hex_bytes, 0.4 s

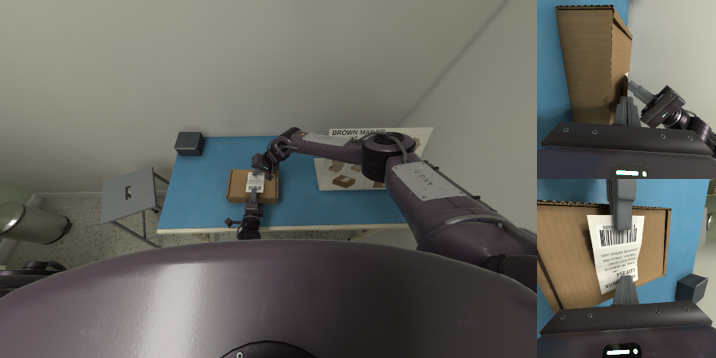R -61 710 417, -50 86 4, -86 -50 2, 0. L -62 704 321, 3 20 98, 1 -98 20, 0. Base. Camera 799, 0 88 48, 100 0 0

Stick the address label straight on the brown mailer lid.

800800800800800800F5A800800800800800800E17800800800
